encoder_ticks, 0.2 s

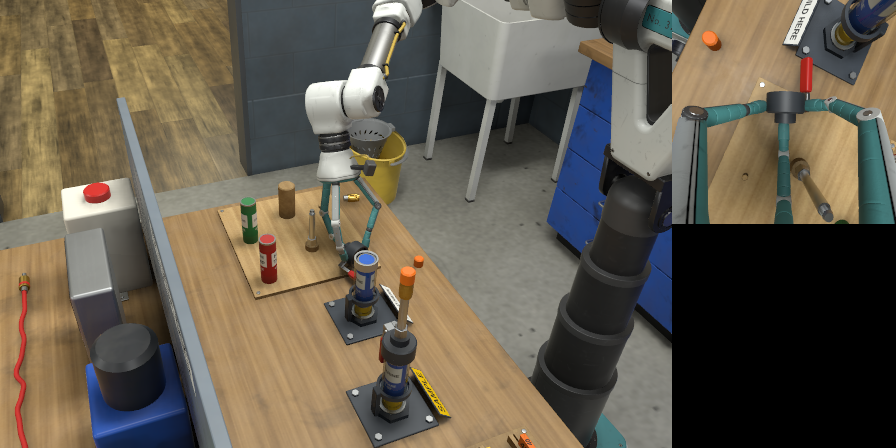R joints 64 72 -92 119 86 -55 48, 432 -263 26, -1 37 -93, 100 -8 -4, 37, tips 0 -30 198, 28 18 199, -10 5 197. Torso joints 473. Base. Camera 842 607 804, -32 -73 -60, -92 38 2
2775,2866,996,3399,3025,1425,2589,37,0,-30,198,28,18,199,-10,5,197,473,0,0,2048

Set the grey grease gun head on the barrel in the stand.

2787,2882,1010,3410,3063,1414,2526,22,0,-11,193,4,1,191,8,-4,189,473,0,0,2048
